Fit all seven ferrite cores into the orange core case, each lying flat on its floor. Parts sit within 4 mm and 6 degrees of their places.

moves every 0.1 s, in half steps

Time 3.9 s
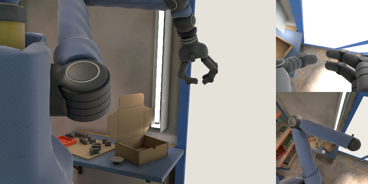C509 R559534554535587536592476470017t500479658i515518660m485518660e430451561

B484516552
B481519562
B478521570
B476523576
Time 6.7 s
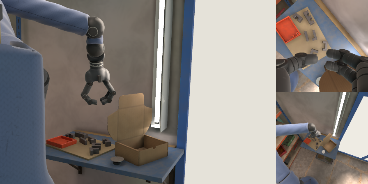C509 R455569600504597523593488534017t500480659i515519660m485519660e353457545

R540594531478498504500e565566584
R538596531478500502500e565568578
R532594526480500503500
R524592520482498503500
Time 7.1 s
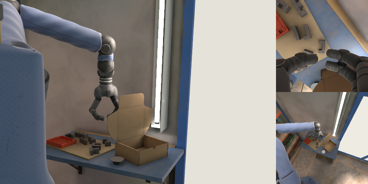C509 R463593607501600505593498536017t500480659i515519660m485519660e366469561

R513588511488498501500
R505582503494500500500
R501556498
R499532496
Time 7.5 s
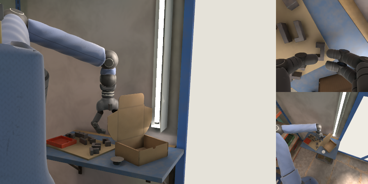C509 R465607608500600500593500536017t500480659i515519660m485519660e370482568

R499510496e510508508
hold
hold
hold
hold
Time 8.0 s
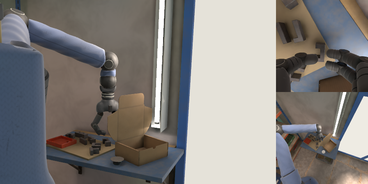C509 R465609608500600500593500536017t500480659i515519660m485519660e371482568

hold
R499494498
R497492497
hold
hold
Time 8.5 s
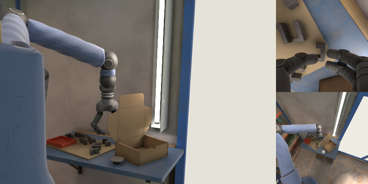C509 R464609608501600500593499536017t500480659i515519660m485519660e370482568

hold
R501502498499500502500
R505510495
R507522494
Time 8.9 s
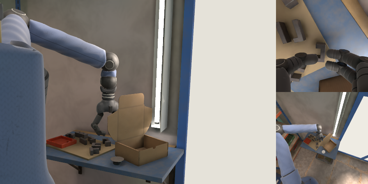C509 R465610608499600500593501536017t500480659i515519660m485519660e372482569

R505530495500498500500
R503528497
R501516498
R499504496
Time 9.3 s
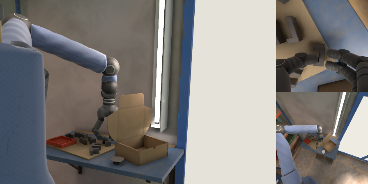C509 R466616607499600499593501537017t500480659i515519660m485519660e373486571

hold
hold
hold
R500500500
R501502502
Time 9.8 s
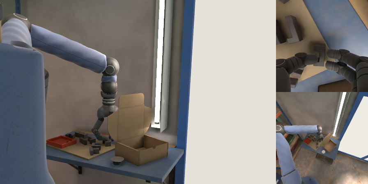C509 R465616607499600499593501537017t500480659i515519660m485519660e372487571

hold
hold
hold
Rt500505500i500495500m500495500
hold
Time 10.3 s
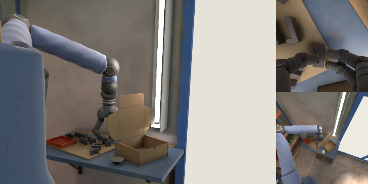C509 R466616608499600499593501537012t500482659i515516660m485516660e373487571

Rt500505500i500495500m500495500
Rt500504500i500495500m500495500
Rt500498500i500495500m500495500
Rt500500499i500499499m500499499
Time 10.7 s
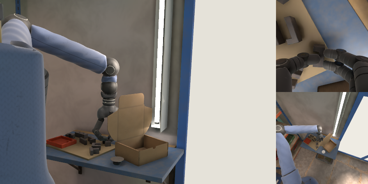C509 R466616608499600499593501537006t500484659i515513661m485513661e373487571

Rt500503497i500498498m500498498
Rt500507496i500498498m500497498
R499488498t500507496i500496498m500496498
R499474498t500508496i500495498m500495498
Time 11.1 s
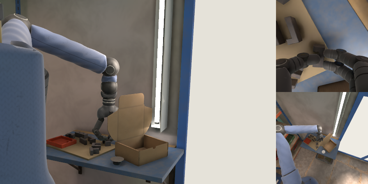C509 R465616608499600499593501537006t500484658i515512660m485512660e373487571

R497460497500504500500
R490452494500512500500t500508496i500494497m500494497
R476458494500528500500e493464483
R455476494500550500500
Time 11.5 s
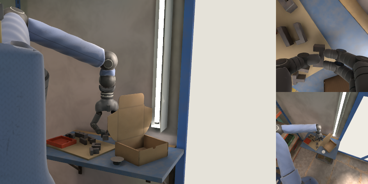C509 R462608607499600500597501524006t500485659i515513660m485513660e371481568

R438490492500568500500
R429494492500578500500
R427496491500580500500e467470470
R425496492500582500500
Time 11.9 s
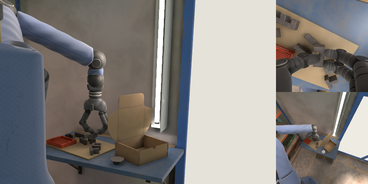C509 R448608606499600500595501469006t500485659i515513660m485513660e362474561

R425496490500582500500
R425494490500584500500
R427494491500582500500e472472466
R427494491500582500500e476470467
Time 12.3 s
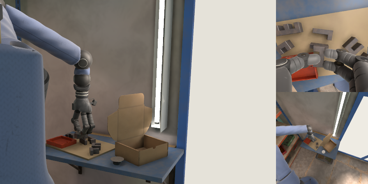C509 R432608605499600500561500421006t500485659i515513660m485513660e354467553

R426496489500582500500e474474468
R425496492500582500500e474476468
R425496492500582500500
R427494491500582500500
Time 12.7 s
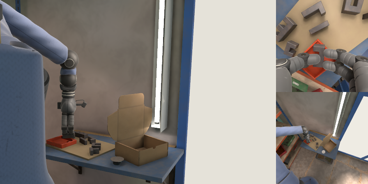C509 R417608603500600500507500400006t500485659i515513660m485512660e348461544

R427494491501582502500
R427496491501582502500e486476473
R433496491500574500500e489478474
R448496492500558500500
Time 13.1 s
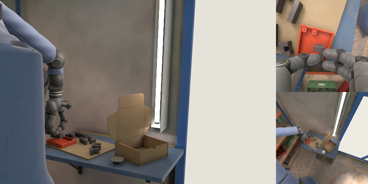C509 R403608602500600500453500411006t500484659i515513660m485512660e343456537

R467500494500538500500
R484506496501518502500
R495508497
hold
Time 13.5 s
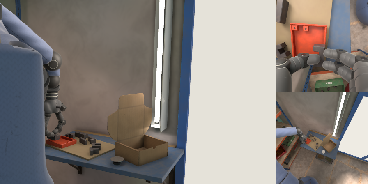C509 R400610601499600500443500418006t500484659i515513660m485512660e342455536

hold
R499496498
R499496498
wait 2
R501496498
hold
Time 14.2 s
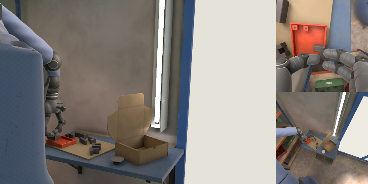C509 R400610602499600500443500418006t500484659i515513660m485512660e342455536

hold
hold
R501498498499500496500
R504502499501498496500
R502504499501498496500
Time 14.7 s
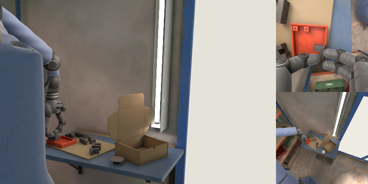C509 R400610602500600500443500418006t500484659i515513660m485512660e341456536

R501502498
R499504498
R501506498
R499508498
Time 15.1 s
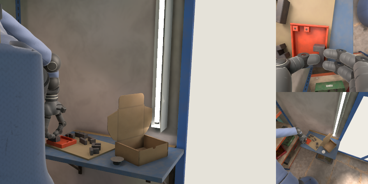C509 R400612602502600500444501417006t500484659i515513660m485512660e340458536

R499508496
R499508496
R501504496
R499500498
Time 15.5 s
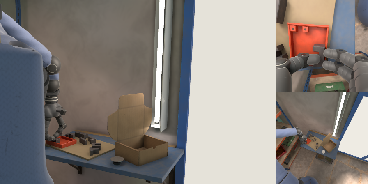C509 R400615602502600500444501417006t500485659i515513660m485513660e340460537

hold
hold
hold
R499498498t500504498i500497499m500497499
Rt500500501i500499500m500499500
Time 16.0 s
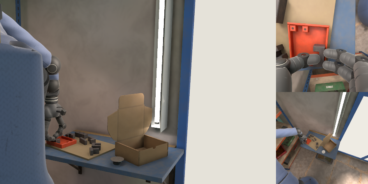C509 R400615602502600500444501417006t500485659i515513660m485513660e340460537

Rt500498500i500502500m500502500
Rt500497500i500503500m500503500
Rt500495500i500505500m500505500
Rt500491500i500510500m500510500
Rm500509500
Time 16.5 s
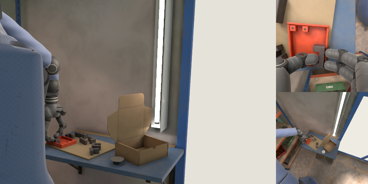C509 R400615602502600500444501417017t500479659i515518660m485518660e340460538

Rt500495499
hold
hold
hold
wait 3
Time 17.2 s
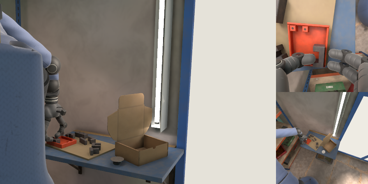C509 R400615602502600500444501417028t500474658i515524660m485524660e340460538

R501488498
R502474499t500501500
R511462516500492500500
R526458541501482502500e537488523
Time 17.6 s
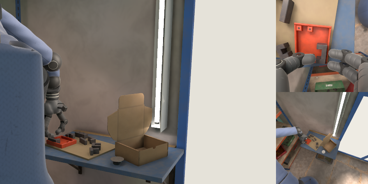C509 R402610604502600500447501415027t500475658i515524660m485524660e341458537

R543470567499472502500e555502547
R558484590499464502500e566522567
R558496590500464500500e563534570
R547498574502470499500e551532557
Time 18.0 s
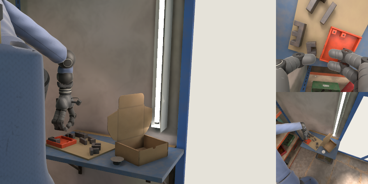C509 R412607620501600499466499406027t500475658i515524660m485524660e353460547

R529498546502480501500e534528540
R514506519502490501500e518526526
R505510503e509520516
Re505512509
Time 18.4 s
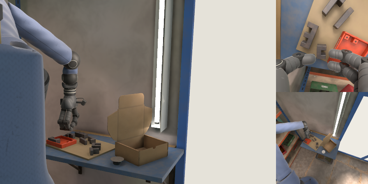C509 R416609626500600500475500403027t500475658i515524660m485524660e357463552

hold
hold
R499502498
R499510498
R499522498
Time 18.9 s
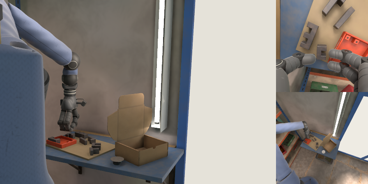C509 R416610626500600500475500403027t500475658i515524660m485524660e357464553

R499530498500498500500
R499526498
R499516498
hold
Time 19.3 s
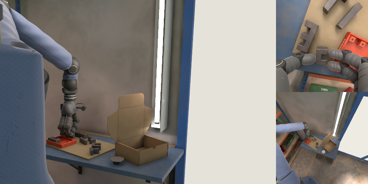C509 R416616627500600500475500403027t500475658i515524660m485524660e357468555

hold
hold
Rt500505501i500494500m500495500
Rt500505501
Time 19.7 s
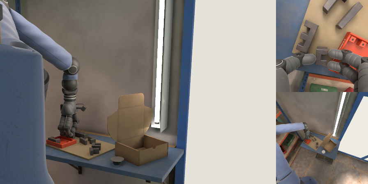C509 R416616626500600500475500403025t500476659i515523661m485523660e357468555

Rt500504500i500494500m500495500
Rt500498499i500499499m500495499
Rt500501498i500498498m500499499
R499498498t500503498i500497498m500499499
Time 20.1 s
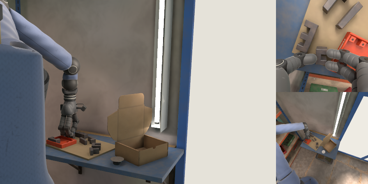C509 R416616626500600500475500403020t500477659i515519660m485519660e357468555

R499490498t500504498
R499476498t500505498i500497499m500498499
R499456496500502500500i500496499m500497499
R498440494500508500500t500505497i500495498
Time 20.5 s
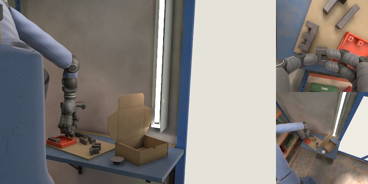C509 R416613627500600500475500403019t500477659i515519660m485519660e356466553

R497444490500522500500t500506497i500494498m500496498e510462485
R496466485500544500500e516466489
R492486477500564500500e518470491
R491496474500574500500t500508497i500493497m500495498e519474493
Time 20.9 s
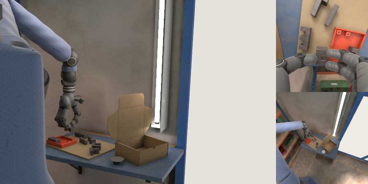C509 R415605624500600500449500414019t500477659i515519660m485519660e358457549

R491494474500580500500e518472491
R490494472500582500500e521472492
R490496472500582500500e521472492
R488496470500584500500t500508495i500492496m500494497e523474494
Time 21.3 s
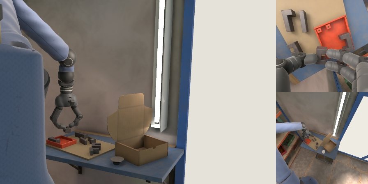C509 R413605619500600500410500457019t500478660i515519660m485519660e361450546

R488496472498584501500
R490494472498582501500e496496495
R490496472500580500500e486502494
R488496472499582498500e498492492
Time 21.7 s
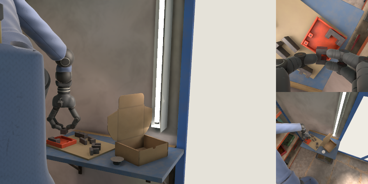C509 R411605613500600500401500515019t500478660i515519660m485519660e361447543

R491496474500572500500
R494496479500558500500
R496500485500538500500
R496508493500518500500
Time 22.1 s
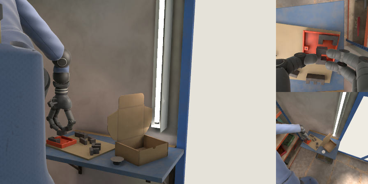C509 R409606609500600500416500555019t500478660i515519660m485519660e364443541

R499508498500506500500
hold
R499496498
hold
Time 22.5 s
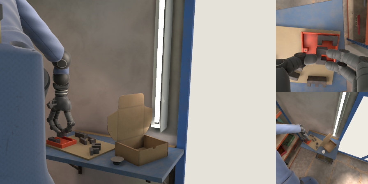C509 R409607609500600499418500557019t500478660i515519660m485519660e364443542

hold
hold
R499498498
R499500498498498499500
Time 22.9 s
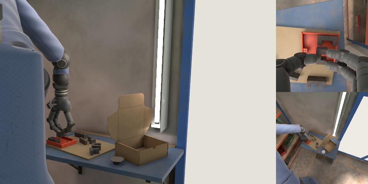C509 R409608609500600499418500557019t500478660i515519660m485519660e364444542

R499502498
R499502498t500509495m500495498
R499504496
R499506496
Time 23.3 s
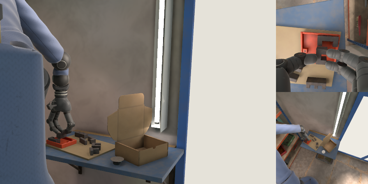C509 R409609609500600498417501556019t500478660i515519660m485519660e363445543

hold
hold
hold
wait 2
R499504498
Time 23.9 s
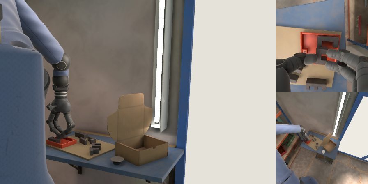C509 R409610609500600498417501556019t500478660i515519660m485519660e363445543

R499512498
R501516498
R501512498
hold
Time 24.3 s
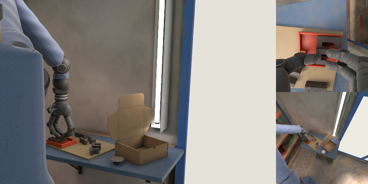C509 R409614609500600498417501556019t500478660i515519660m485519660e363448545

R499498496
hold
hold
R499498498t500507496i500494497m500496499
Rt500502499i500498499m500499500
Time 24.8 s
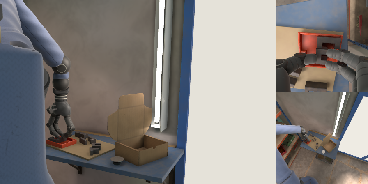C509 R409614609500600498417501556019t500478660i515519660m485519660e363448545

R499496498t500499500i500501500m500501500
Rt500498500i500502500m500502500
Rt500496500i500504500m500504500
Rt500495500i500506500m500506500
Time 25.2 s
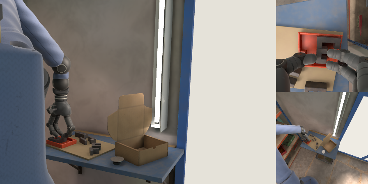C509 R409614609500600498417501556023t500476660i515521661m485521661e363448545

Rt500497499
hold
hold
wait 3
R499494498
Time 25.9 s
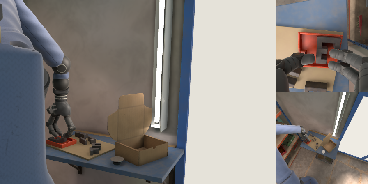C509 R409614609500600498417501556030t500473659i515526661m485526661e363448545

R501482498500498500500
R504470501500492500500
R511464511501472502500
R521468523501452502500
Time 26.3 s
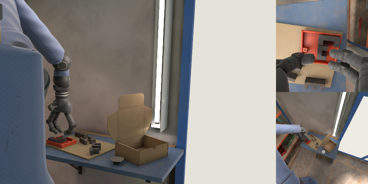C509 R410609610500600498413501549030t500473659i515526661m485526661e363446544

R530480533500434500500e508522523
R533492539502424499500
R536496540502420501500
R536496542501420502500
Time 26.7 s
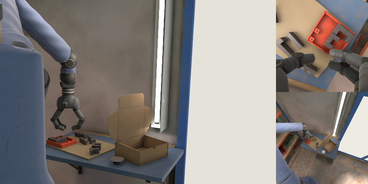C509 R417607618500600499400500499030t500473659i515526661m485526661e364451548

R536496540500418500500
R536498540502418499500
R535496538502418499500
R535496538502422499500
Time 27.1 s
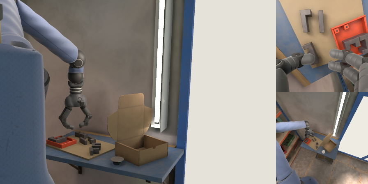C509 R424607627500600499417500444030t500473659i515526661m485526661e364460554

R529498531502438499500e519536530
R520502519502456501500e520528526
R511504509502474501500
R502510501
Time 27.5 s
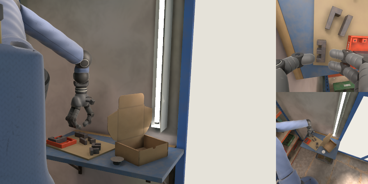C509 R429608632500600500442500419030t500473659i515526661m485526661e366465558

R499508498
R499502498
hold
hold
R499502496
